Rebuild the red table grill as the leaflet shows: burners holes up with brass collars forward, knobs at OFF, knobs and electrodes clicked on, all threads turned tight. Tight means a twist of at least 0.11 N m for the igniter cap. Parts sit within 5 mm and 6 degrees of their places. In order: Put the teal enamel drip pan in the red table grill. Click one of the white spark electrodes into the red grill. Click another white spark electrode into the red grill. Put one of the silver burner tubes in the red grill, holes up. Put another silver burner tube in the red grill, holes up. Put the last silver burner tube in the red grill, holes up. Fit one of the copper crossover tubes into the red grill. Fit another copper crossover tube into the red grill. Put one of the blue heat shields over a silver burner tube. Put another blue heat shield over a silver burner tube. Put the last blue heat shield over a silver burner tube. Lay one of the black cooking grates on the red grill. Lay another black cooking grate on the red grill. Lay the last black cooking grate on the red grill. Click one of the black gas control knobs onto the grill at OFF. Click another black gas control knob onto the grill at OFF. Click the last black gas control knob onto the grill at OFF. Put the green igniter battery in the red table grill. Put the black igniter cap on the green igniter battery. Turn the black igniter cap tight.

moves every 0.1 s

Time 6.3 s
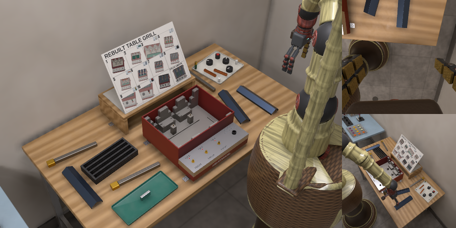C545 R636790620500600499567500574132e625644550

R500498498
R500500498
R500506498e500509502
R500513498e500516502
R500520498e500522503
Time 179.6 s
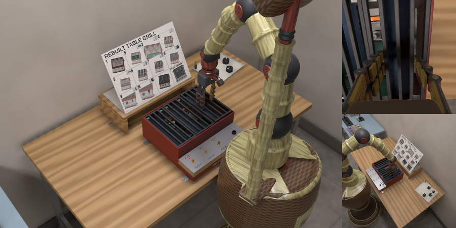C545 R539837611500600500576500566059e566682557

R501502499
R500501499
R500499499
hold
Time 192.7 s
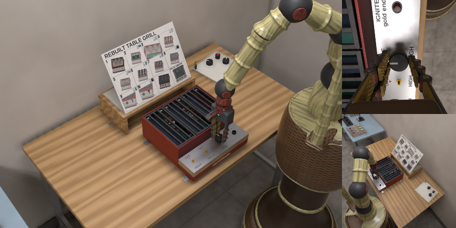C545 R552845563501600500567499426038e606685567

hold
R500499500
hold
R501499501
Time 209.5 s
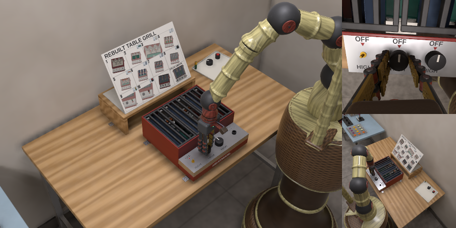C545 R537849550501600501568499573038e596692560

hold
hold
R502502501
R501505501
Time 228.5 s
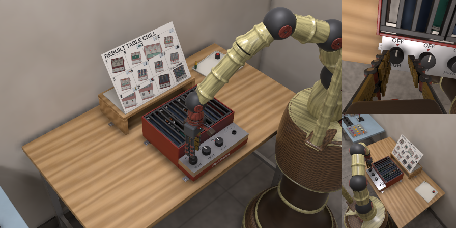C545 R522839541501600500560500580033e592694556

R511464544500497500500
R515474555500496499500
R516481560500496499500
R517487562501496499500
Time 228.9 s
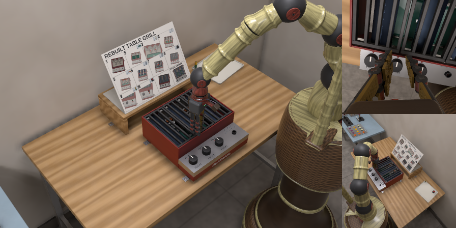C545 R528829564501600499556501583027e600685567

R517491562501495500500
R517494563501495500500
R517495563501495500500
R516497564501494500500
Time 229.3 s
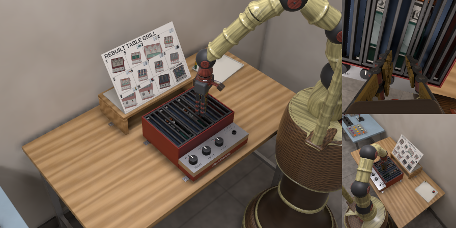C545 R534826590501600498549501587027e606681579

R516499564501494499500
R514500564501494499500
R511500565501494500500
R510502565501494500500
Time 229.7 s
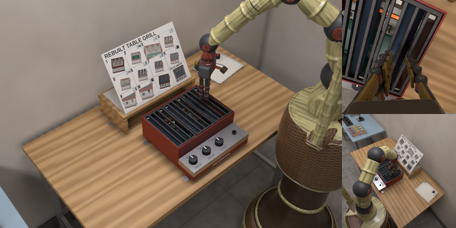C545 R539827617501600498541501591027e607682591

R508503565501495500500
R506504565502495500500
R504504565502494500500
R502505565501494500500
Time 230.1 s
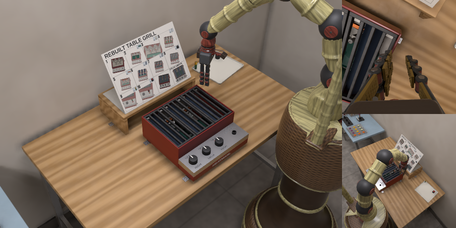C545 R540829644501600498534501594027e606686605

R500506565501494500500
R498508565501494501500
R497508565501494501500
R496509564501495500500
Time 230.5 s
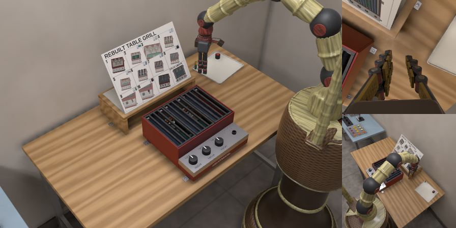C545 R538832671501600497526502597027e603695620

R495510564502495500500
R494512563502495501500
R494513563501495501500
R494515562501495501500
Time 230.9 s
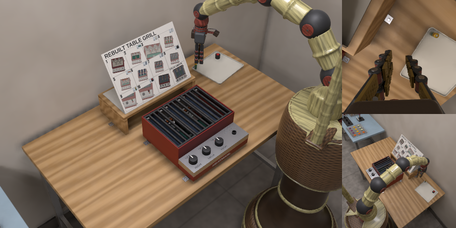C545 R535838698501600498519502598027e599709635

R495518561501496501500
R496521554502497501500
R498522544502497500500
R500520529
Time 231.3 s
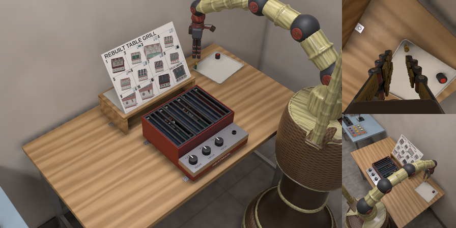C545 R533847719502600498514502599027e596729648

R500516515501499501500
R500510506
R501503501
hold
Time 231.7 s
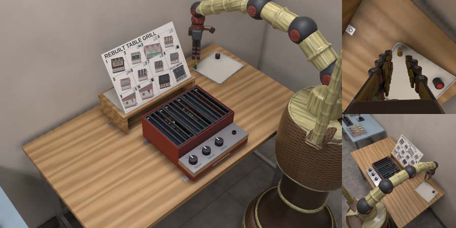C545 R533851721501600498514502599027e595735651

hold
hold
hold
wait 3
R501501500
